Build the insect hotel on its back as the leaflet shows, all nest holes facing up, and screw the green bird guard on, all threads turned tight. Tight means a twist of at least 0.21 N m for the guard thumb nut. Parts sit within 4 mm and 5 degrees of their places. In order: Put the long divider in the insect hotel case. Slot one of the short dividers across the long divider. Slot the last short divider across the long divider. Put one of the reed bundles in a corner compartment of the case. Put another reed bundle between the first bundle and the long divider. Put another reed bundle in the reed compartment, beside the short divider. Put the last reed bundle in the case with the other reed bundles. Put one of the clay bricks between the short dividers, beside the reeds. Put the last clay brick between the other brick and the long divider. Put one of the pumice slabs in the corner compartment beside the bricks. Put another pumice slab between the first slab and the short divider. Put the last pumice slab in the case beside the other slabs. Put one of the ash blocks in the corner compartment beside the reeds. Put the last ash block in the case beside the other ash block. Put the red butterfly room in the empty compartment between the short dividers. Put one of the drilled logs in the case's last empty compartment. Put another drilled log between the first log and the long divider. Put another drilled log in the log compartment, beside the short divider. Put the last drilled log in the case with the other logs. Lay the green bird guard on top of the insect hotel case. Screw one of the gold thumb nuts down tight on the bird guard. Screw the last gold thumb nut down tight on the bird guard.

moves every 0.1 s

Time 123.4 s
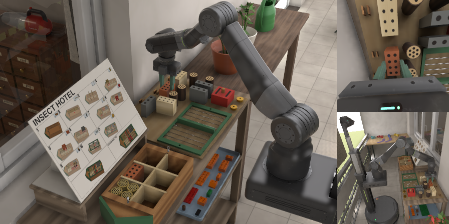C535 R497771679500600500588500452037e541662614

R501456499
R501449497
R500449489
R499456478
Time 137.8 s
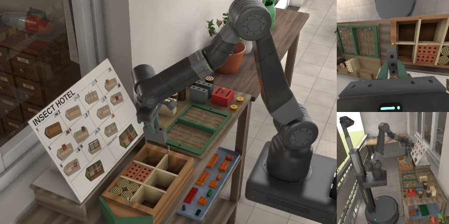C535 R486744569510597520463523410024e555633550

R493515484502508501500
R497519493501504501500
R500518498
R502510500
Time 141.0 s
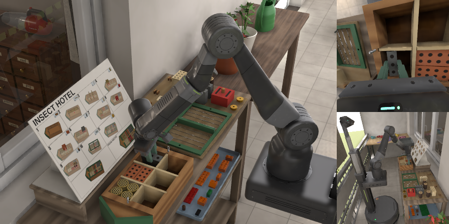C535 R484772565511597521456524413024e536645546

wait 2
R501500501500500500510
R501500501500500500505
hold
R501499500
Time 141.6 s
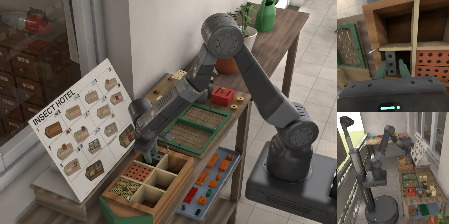C535 R484772565511597521456524413034e536645546

hold
hold
R501497501
R501493501
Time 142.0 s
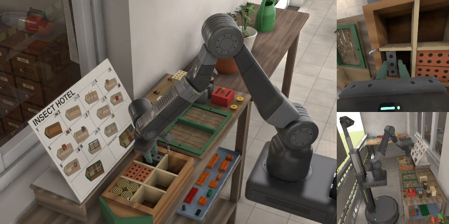C535 R484772565511597521456524413029e537644546

R501491500
R502490500
R501492500
hold
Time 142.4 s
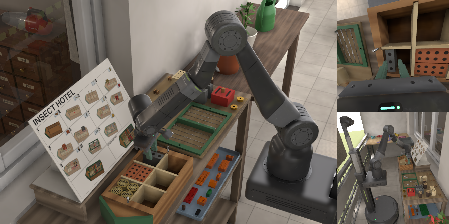C535 R484768565511597521456524413029e539643546

hold
hold
R502487501500501501471
R502477501500502501500
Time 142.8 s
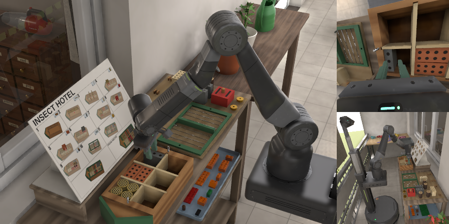C535 R484766565511597521456524414029e540642546

R501482500499508502500
R500493499499515504500
R500498499499518505500
R501498499499518505500
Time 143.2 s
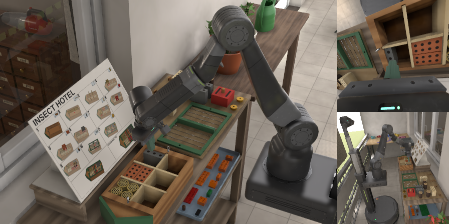C535 R484762565509598518439520423000e544639548

R501498499499518504500
R501499498499518504500
R500500499499518504500
R500499499499518504500
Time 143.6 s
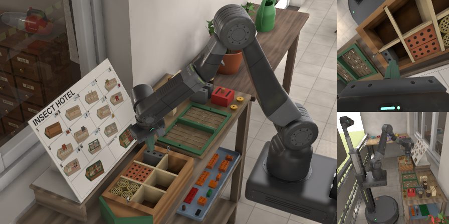C535 R484762564508599515419515443000e544639548

R500499499499518504500
R501500499498518504500
R501500499498518504500
R501499499499518504500
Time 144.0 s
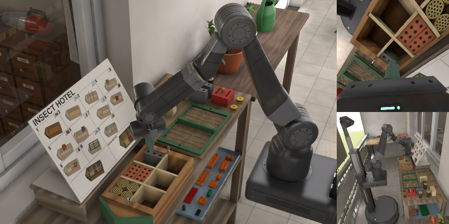C535 R483762564506599511406509468000e545638549

R500499498498518503500
R500499498498518503500
R500499499498518503500
R501499499498518503500
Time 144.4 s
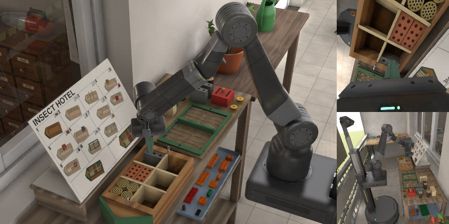C535 R483762563503600507400504495000e546638550

R501499499498518502500
R500499499498518502500
R500499499498518502500
R501499499498518502500
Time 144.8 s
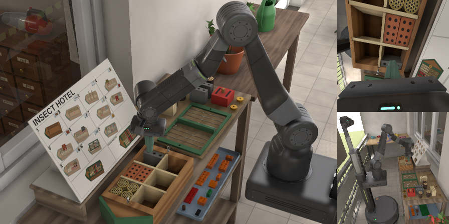C535 R483762562502600503403501523000e546637550

R501500499497518502500
R500501498497517502500
R500510499499510501500
R501518500
